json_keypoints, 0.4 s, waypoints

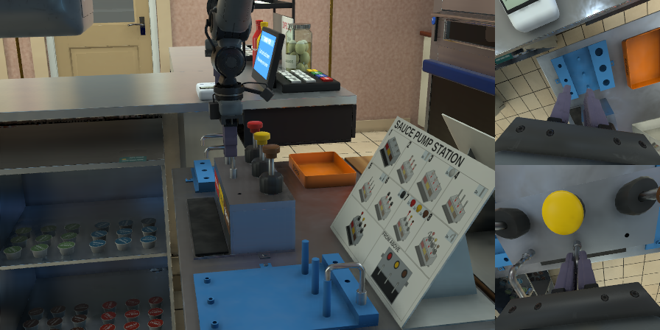R 379 -4 181, -1 0 -100, -1 -100 0, 10. L 416 384 275, 0 0 -100, 86 -51 0, 26. Base. Camera 217 -1286 561, 15 94 -31, 99 -16 -2
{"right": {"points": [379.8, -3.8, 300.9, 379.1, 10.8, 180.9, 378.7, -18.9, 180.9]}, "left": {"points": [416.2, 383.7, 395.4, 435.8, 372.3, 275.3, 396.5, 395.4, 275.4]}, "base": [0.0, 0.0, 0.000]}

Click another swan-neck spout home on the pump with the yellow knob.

{"right": {"points": [379.1, -3.8, 292.9, 379.2, 9.1, 172.9, 378.6, -17.2, 172.9]}, "left": {"points": [417.0, 384.1, 394.8, 436.3, 372.9, 274.7, 397.0, 396.0, 274.9]}, "base": [0.1, 0.0, 0.000]}
